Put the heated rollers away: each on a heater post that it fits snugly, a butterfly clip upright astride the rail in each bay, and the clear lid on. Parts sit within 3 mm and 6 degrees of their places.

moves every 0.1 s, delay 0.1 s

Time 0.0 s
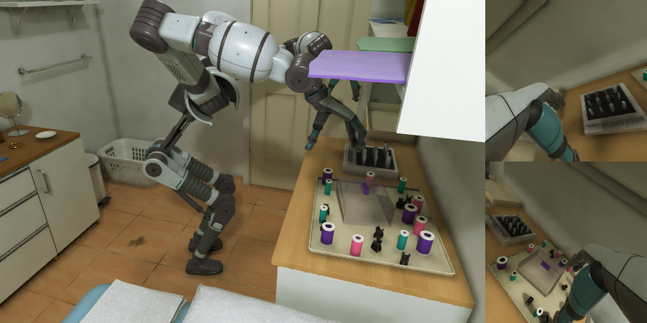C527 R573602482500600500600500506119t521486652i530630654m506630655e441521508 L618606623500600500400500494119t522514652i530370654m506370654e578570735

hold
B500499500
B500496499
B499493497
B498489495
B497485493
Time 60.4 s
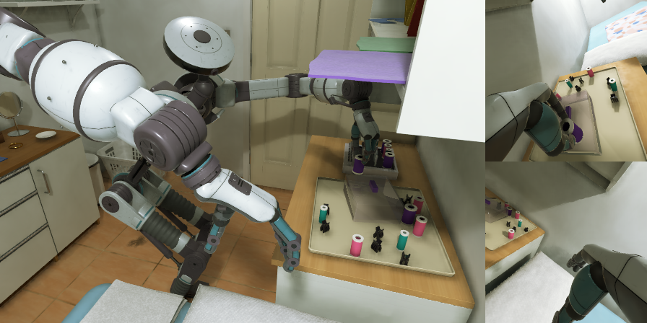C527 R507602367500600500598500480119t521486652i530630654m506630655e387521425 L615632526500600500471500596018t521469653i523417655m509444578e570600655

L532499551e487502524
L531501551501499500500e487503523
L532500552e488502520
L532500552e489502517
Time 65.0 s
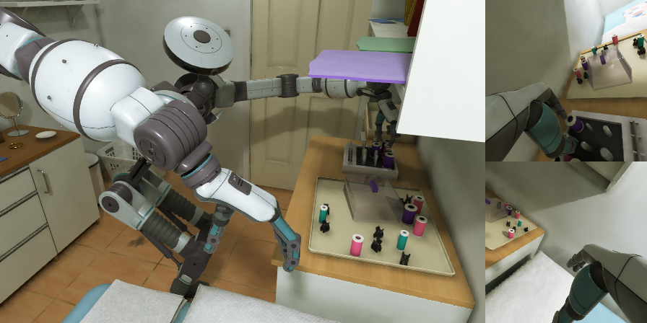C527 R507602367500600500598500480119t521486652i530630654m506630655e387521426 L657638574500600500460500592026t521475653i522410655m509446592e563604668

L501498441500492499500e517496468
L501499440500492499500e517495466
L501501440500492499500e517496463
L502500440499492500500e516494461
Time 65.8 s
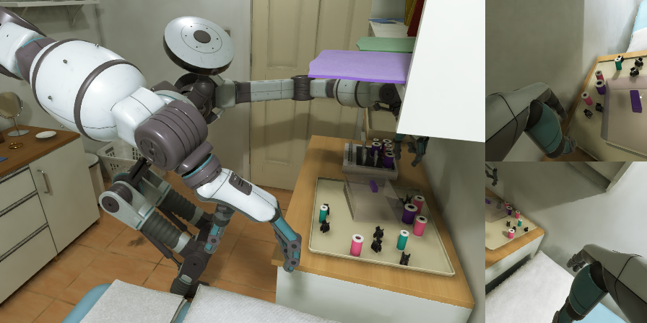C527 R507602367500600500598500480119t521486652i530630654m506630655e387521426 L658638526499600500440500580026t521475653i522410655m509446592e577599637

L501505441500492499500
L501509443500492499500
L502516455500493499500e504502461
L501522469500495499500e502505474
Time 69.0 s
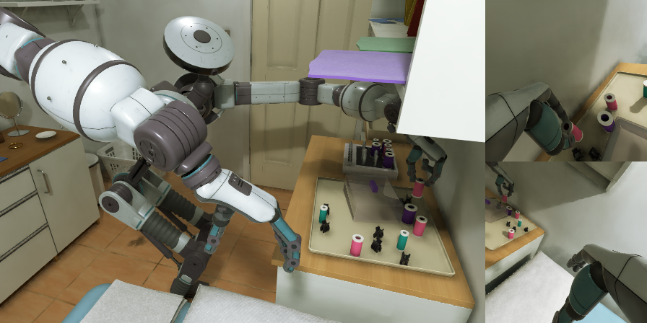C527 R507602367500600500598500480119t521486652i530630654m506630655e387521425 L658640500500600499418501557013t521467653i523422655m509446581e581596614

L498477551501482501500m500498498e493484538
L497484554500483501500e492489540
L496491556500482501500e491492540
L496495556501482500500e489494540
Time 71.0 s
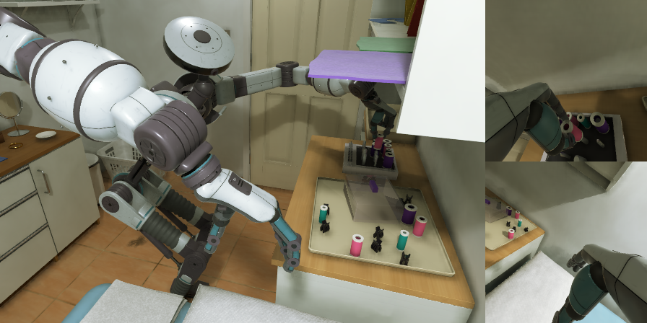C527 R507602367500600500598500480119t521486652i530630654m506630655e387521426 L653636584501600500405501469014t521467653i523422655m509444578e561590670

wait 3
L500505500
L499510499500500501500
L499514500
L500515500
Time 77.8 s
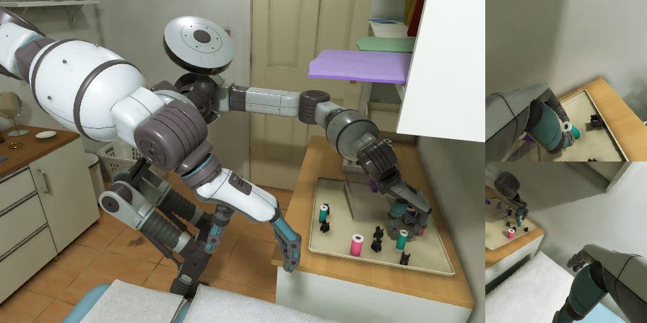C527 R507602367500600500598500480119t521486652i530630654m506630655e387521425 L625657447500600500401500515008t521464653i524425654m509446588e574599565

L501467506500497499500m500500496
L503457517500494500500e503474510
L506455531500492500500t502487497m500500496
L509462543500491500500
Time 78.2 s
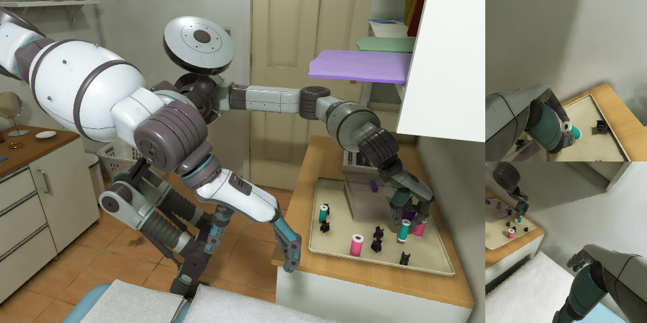C527 R507602367500600500598500480119t521486652i530630654m506630655e387521425 L626646450501600500401501511008t521464653i524425654m509445584e575593567

L510474552501491501500m500500497e509486539
L512483557501490501500m500499498e508488545
L512490559501490501500e507492547
L512495560501490501500e506497547
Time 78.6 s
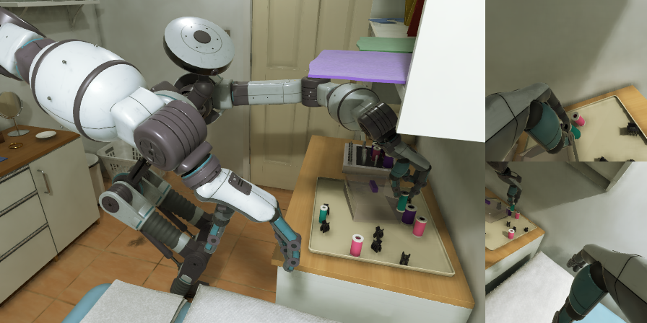C527 R507602367500600500598500480119t521486652i530630654m506630655e387521426 L630634469501600499400501499008t521464653i524425654m509445580e578586582

L512498561501491501500e504498549
L512500561501490501500e502498547
L512499561501490501500
L511501561501490501500
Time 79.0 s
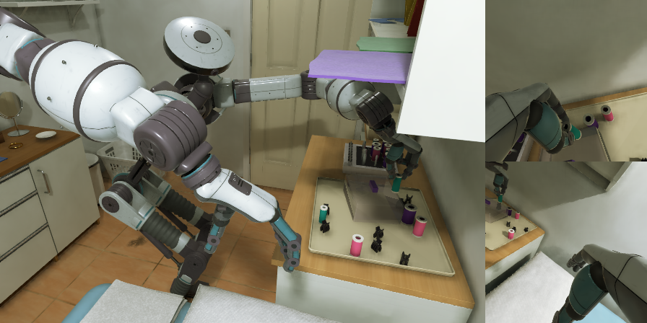C527 R507602367500600500598500480119t521486652i530630654m506630655e387521425 L635632496501600499401500483009t521464653i524425654m509444579e580585606

L512501560501491500500e497502546
L512501560501491500500e495500545
L512501560501490501500e493499544
L512500560500490501500e492501543
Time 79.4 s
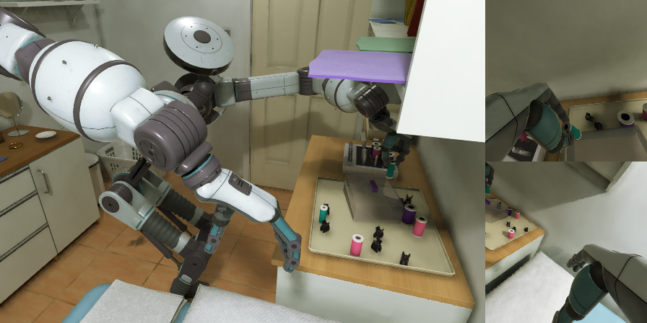C527 R507602367500600500598500480119t521486652i530630654m506630655e387521425 L639632517501600500404501473009t521464653i524425654m509444579e579586621

L512501560500490501500e491501541
L512501560501491501500e490501539
L512499560501491500500e488502540
L511500559501491500500e487501538
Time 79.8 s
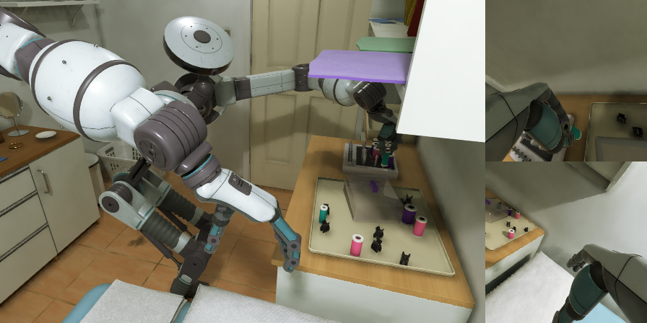C527 R507602367500600500598500480119t521486652i530630654m506630655e387521426 L644632545500600500409500459009t521464653i524425654m509444579e575586642

L511501557500491500500e487502535
L510501552500491500500e488500529
L508503542501493500500
L506503528501496500500
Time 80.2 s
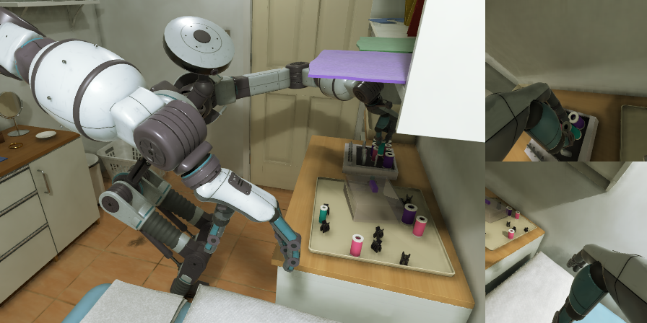C527 R507602367500600500598500480119t521486652i530630654m506630655e387521425 L648633567500600500415500447009t521464653i524425654m509444579e569587655

L503506514
L501506505t503486497m500500499
L500505500
L500503500
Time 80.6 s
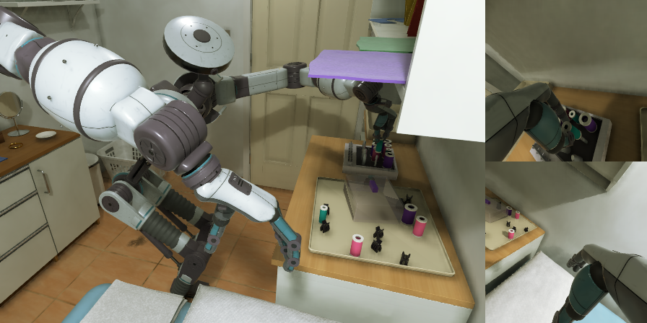C527 R507602367500600500598500480119t521486652i530630654m506630655e387521425 L650635572500600500416500446009t522464653i524425654m509444579e569588657

hold
hold
hold
hold
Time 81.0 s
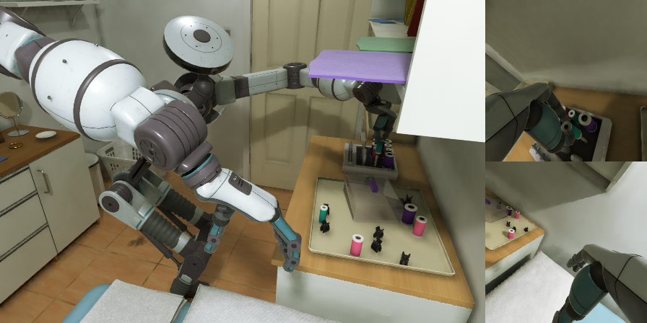C527 R507602367500600500598500480119t521486652i530630654m506630655e387521425 L650635572500600500416500446008t523464653i524425655m509444578e569588657

L499504500499500502500
L499508500499500503500
L500510500
L500510500
L500513500
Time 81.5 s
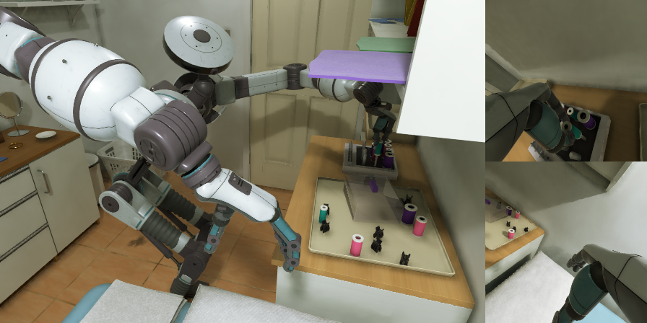C527 R507602367500600500598500480119t521486652i530630654m506630655e387521425 L649638572497600499416497446008t523464653i524425655m509444578e569590657

L500518500
L500522500e500507501
L500523500e500507501
L500519500e500506501
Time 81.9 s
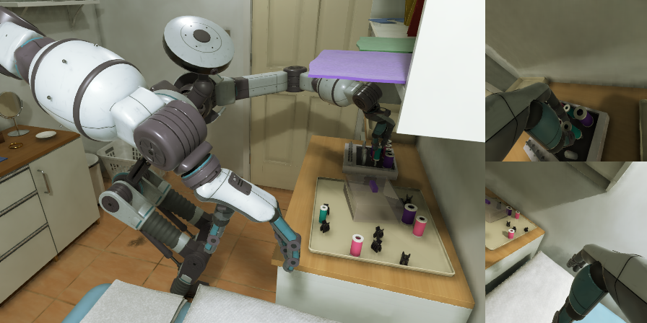C527 R507602367500600500598500480119t521486652i530630654m506630655e387521425 L649646572497600500416497446008t523464653i524425655m509444578e569593657

L500514500t500490497i501510497
L500508500t500497499i500503499
Lt500501500i500499500
hold
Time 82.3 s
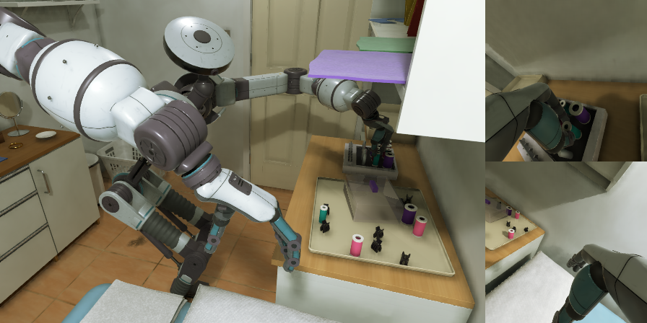C527 R507602367500600500598500480119t521486652i530630654m506630655e387521426 L649651572497600500416498446010t523464653i524424655m509444578e569595657

Li500499500
L500501500t500501500
Lt500503500i500497500
Lt500504500i499496500
Lm500500502
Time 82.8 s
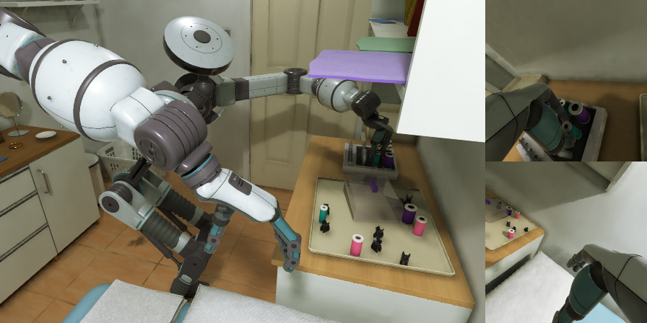C527 R507602367500600500598500480119t521486652i530630654m506630655e387521426 L649651572497600499416498446015t522468653i523420655m509444578e569595657

L500496499t500501500i500497500m500501507
L500485497t499503500i499494500m500501505
L500476489500502500500t499506500i499492500m500501508
L499472472500505500500t499505500m500499505e508485481
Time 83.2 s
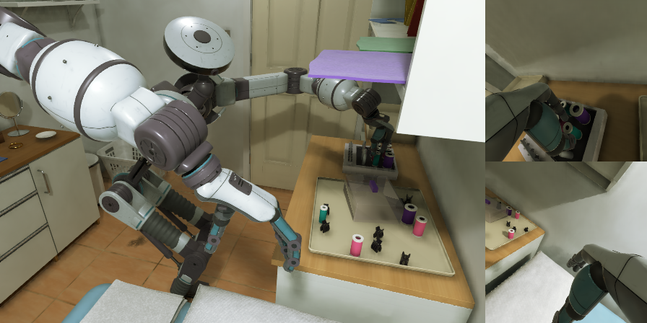C527 R507602367500600500598500480119t521486652i530630654m506630655e387521426 L649646571497600499416497447022t522472653i522413655m509446585e569593656

L498476456500507500500m500499505e512486471
L499482446500509499500m500500503e514491465
L499490443500509499500m500500503e514495462
L499494443500509499500e513495460
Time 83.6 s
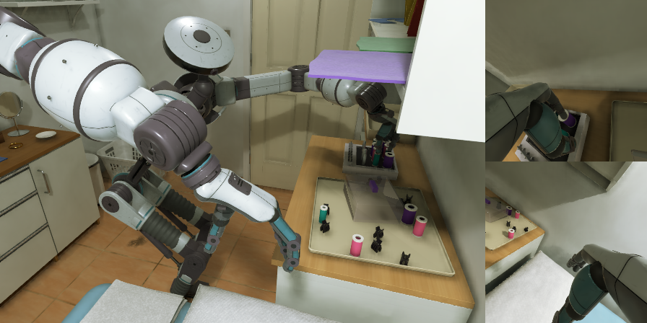C527 R507602367500600500598500480119t521486652i530630654m506630655e387521426 L649639554498600500411498455026t521474653i522410655m509445590e573590647

L498495443500509500500m500500502e512496458
L498498442500509500500e510499459
L498500441500510499500e509500458
L498500442500510499500e507500459
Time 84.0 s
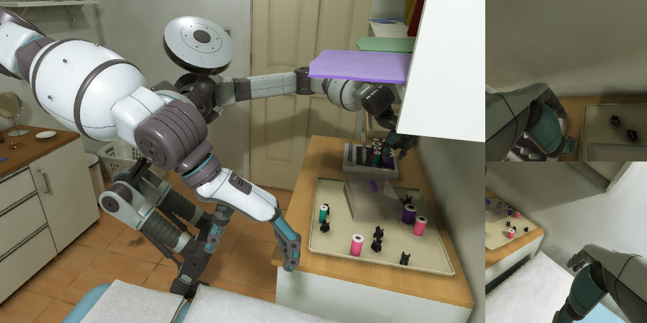C527 R507602367500600500598500480119t521486652i530630654m506630655e387521426 L648637531498600500406498467026t521474653i522410655m509446592e578588630

L498500443499509499500e506500457
L499500442499509499500e504500456
L499500442499509499500e503501454
L498500442499509499500e501500454
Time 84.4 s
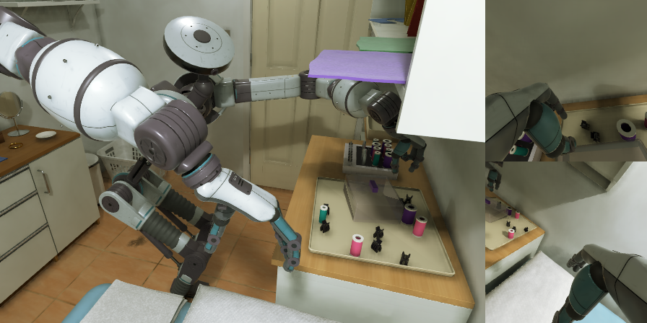C527 R507602367500600500598500480119t521486652i530630654m506630655e387521426 L648637504498600501402498481026t521474653i522410655m509446593e581588607

L498501442499509499500e499500454
L498502442499509498500e497501454
L498505443499509498500e496504452
L499507444499509499500e493505454
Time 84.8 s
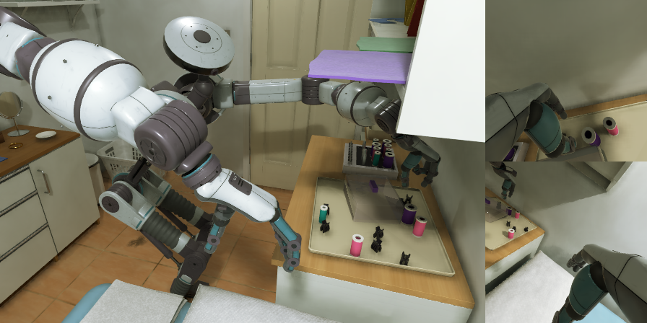C527 R507602367500600500598500480119t521486652i530630654m506630655e387521426 L647638481499600501400499493026t521474653i522410655m509446593e579588587

L499511450499509499500
L499518462499507499500
L499523477499505499500
L501522491
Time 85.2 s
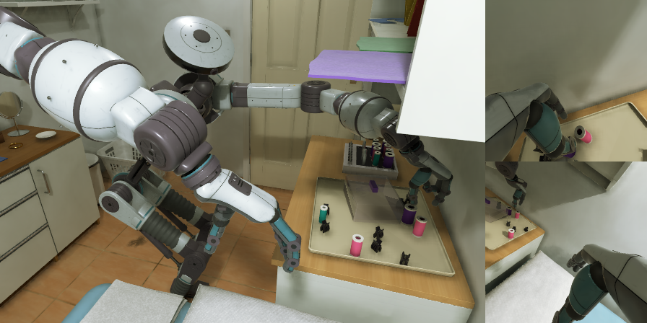C527 R507602367500600500598500480119t521486652i530630654m506630655e387521425 L646645464499600501400499504026t521474653i522410655m509446593e577593573

L502515499
L500508501
hold
L500500500
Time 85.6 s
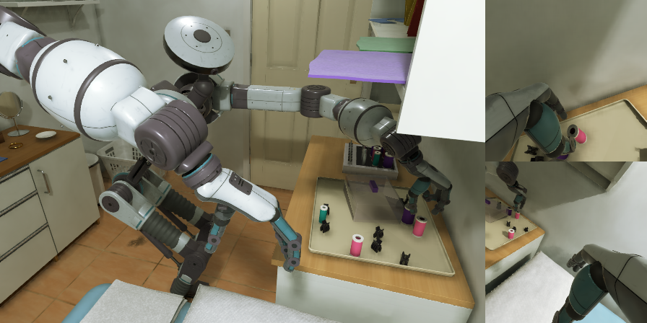C527 R507602367500600500598500480119t521486652i530630654m506630655e387521425 L646649464500600500400500504026t521474653i522410655m509446593e577595573

hold
hold
hold
L500510500
L500520500t500498500i500502500e501507499
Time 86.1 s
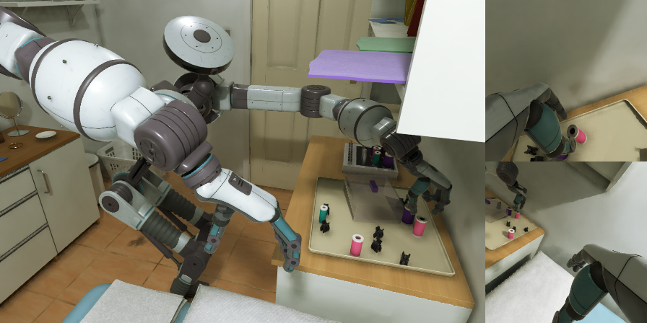C527 R507602367500600500598500480119t521486652i530630654m506630655e387521425 L646649464500600500400500504026t521474653i522410655m509446593e577595573

L500524500t500495500i501506500
L501517500t500495500
L500509500t500496500i501506500
Lt500496500i500505500
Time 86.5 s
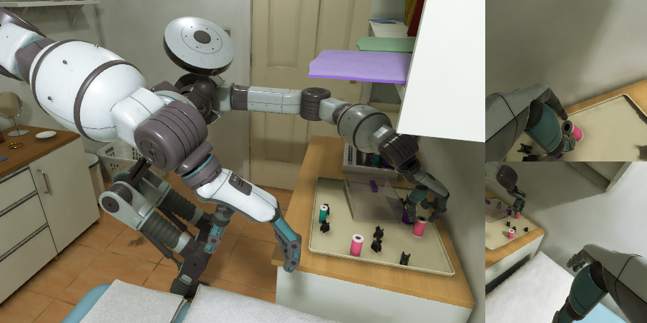C527 R507602367500600500598500480119t521486652i530630654m506630655e387521426 L647656464500600500400500504020t522470653i523415655m509446593e577598573

Lt500496500i500505500
Lt500496500i501505500
Lt500498499i501503499
Lt500493498i501508498m500500498
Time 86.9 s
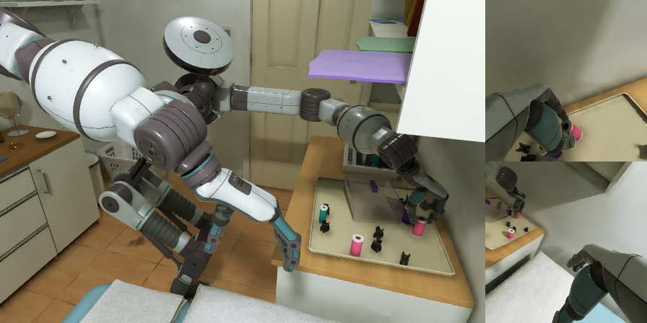C527 R507602367500600500598500480119t521486652i530630654m506630655e387521426 L646657464500600500400500504015t522467653i523419655m509446593e577599573

Lt501487497i501513496m500501496
Lt501486497
Lt502486497i502513496m500500496
L500493500m500500496
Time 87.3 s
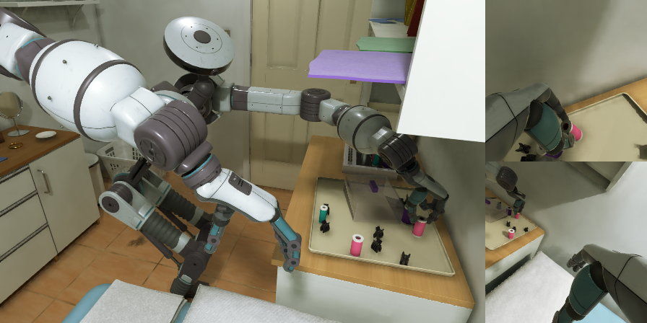C527 R507602367500600500598500480119t521486652i530630654m506630655e387521426 L646657464500600500400500504012t521466653i523421655m509446589e577599573

L500481500m500500496
L500466504500498500500t502486497m500500496
L500454511501497500500e500474508
L500449523501496500500m500500496e503471516
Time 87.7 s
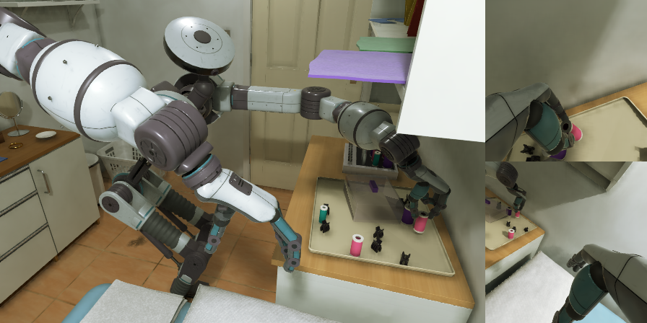C527 R507602367500600500598500480119t521486652i530630654m506630655e387521426 L646648465500600500400500502013t521467653i523421654m509446584e577593575

L500453535500495500500e505474529
L501465546500495500500e506481541
L502474554500495500500m500499498e506486548
L501484559500495501500e505491552
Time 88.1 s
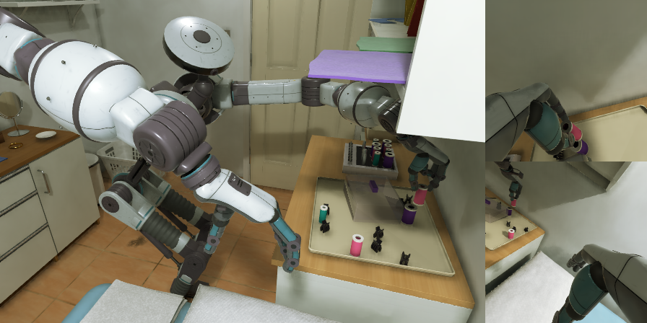C527 R507602367500600500598500480119t521486652i530630654m506630655e387521425 L647632477501600500400501497012t521466653i523421654m509446580e579586585

L501491561501495501500e503496553
L501494561501495501500e500497554
L501498561501495501500e498500553
L501500561500495501500e496499552
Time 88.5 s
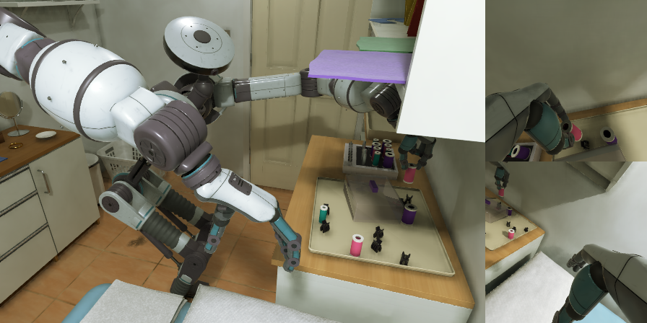C527 R507602367500600500598500480119t521486652i530630654m506630655e387521425 L647627504501600500401501489013t521466653i523421654m509445579e580583612

L501501561500495501500
L501501562500495501500
L501501562501495501500e489503551
L501501561501495501500e487501549
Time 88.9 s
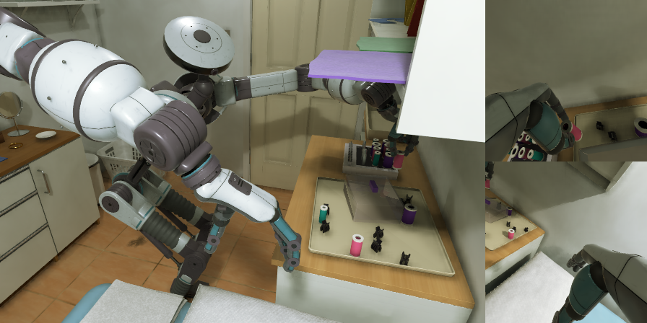C527 R507602367500600500598500480119t521486652i530630654m506630655e387521425 L647627528501600499402501482013t521466653i523421654m509445579e577585634

L501500560501495501500e485501548
L500501561501495501500e484502546
L501500561501495501500e482503545
L501499561500495501500e480502544
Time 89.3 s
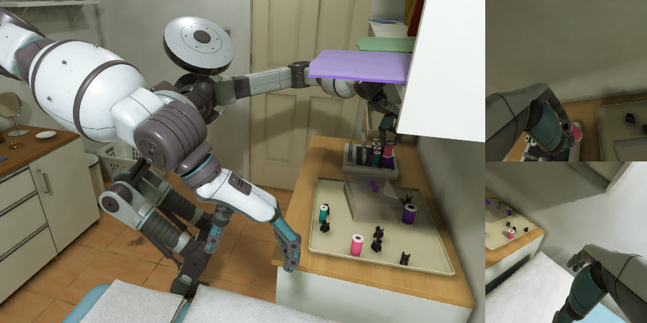C527 R507602367500600500598500480119t521486652i530630654m506630655e387522426 L648627553501600500403501476013t521466653i523421654m509445579e570585653

L501500560500495501500e479503542
L500501561500495500500t503486497m500499500e477504542
L500501560500495500500e476504540
L501501561500495500500e475504538
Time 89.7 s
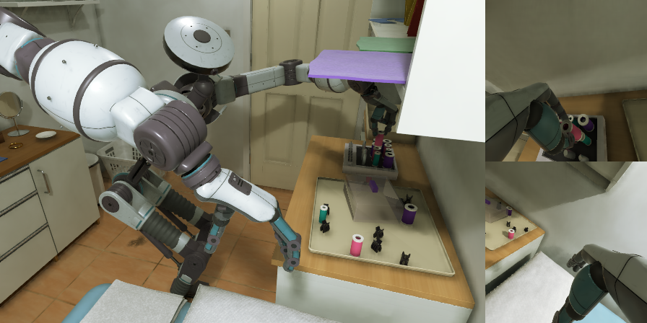C527 R507602367500600500598500480119t521486652i530630654m506630655e387521425 L648627574501600500405500470013t521466653i523421654m509445579e564586666

L501503560501495501500e475504535
L501507557501495501500e475505533
L501510551500496500500e478506527
L501513539500497500500e482506521
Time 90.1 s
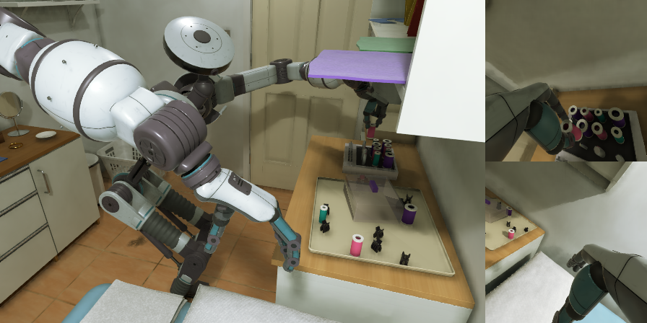C527 R507602367500600500598500480119t521486652i530630654m506630655e387522426 L648628599500600500407500463013t522466653i523421654m509444579e554588680

L500514524
L500515510
L500510503
L501506500
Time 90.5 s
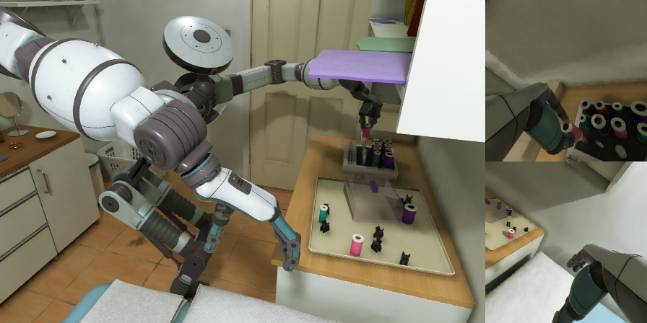C527 R507602367500600500598500480119t521486652i530630654m506630655e387521425 L648634610500600500408500461013t522466653i523421654m509444579e548591687

hold
hold
hold
hold
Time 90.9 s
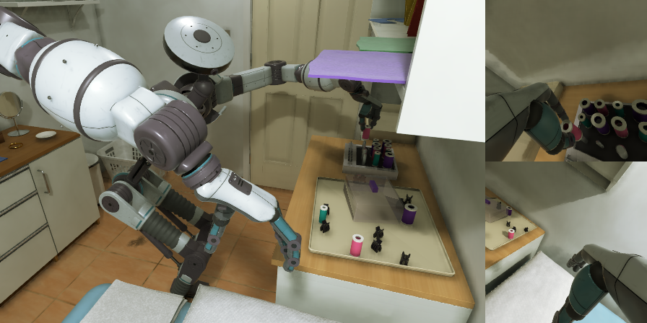C527 R507602367500600500598500480119t521486652i530630654m506630655e387521425 L649636610500600500408500461013t522466653i523421654m509444579e548591687

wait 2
L500505499500500501500
L500510498500500502500
L500514499
L501515500
